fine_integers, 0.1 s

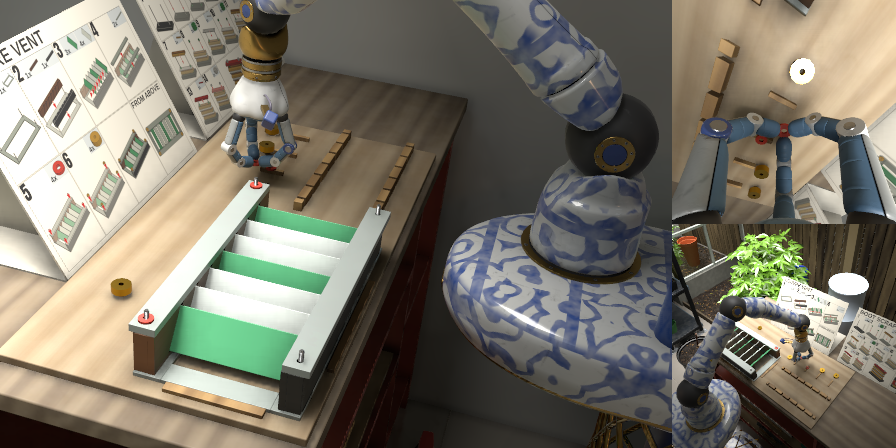R 566 -110 50, 1 2 -100, 100 0 1, 12, tips 0 -14 133, 12 7 133, -12 7 132. Camera 147 1092 707, 19 -84 -51, -96 -28 9
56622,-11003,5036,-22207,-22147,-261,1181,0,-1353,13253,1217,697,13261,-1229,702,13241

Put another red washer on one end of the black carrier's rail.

51961,-8388,7761,-21916,-21852,-739,0,0,-1028,13035,718,420,12885,-738,422,12907
